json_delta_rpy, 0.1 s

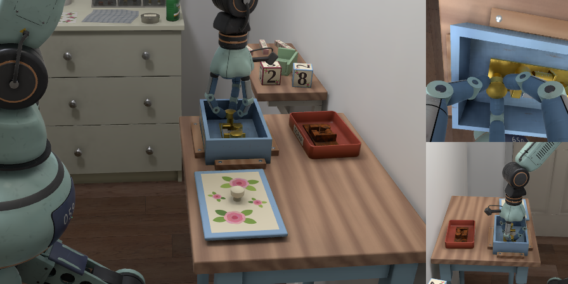R 366 166 48, 1 -1 -100, -24 -97 0, 19, tips 0 -18 145, 15 8 145, -15 9 145. Base. Camera 346 -911 541, -1 88 -47, 100 3 2

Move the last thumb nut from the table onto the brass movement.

{"arm": {"position": {"x": 0.0, "y": 0.3, "z": -0.6}, "rotation": {"roll": 0.0, "pitch": 0.0, "yaw": -11.4}, "grip": 0.03, "thumb": {"thumb_x": 0.0, "thumb_y": -9.0, "thumb_z": 4.5}, "index": {"index_x": 10.6, "index_y": 7.0, "index_z": 7.0}, "middle": {"middle_x": -10.9, "middle_y": 7.0, "middle_z": 7.0}}}
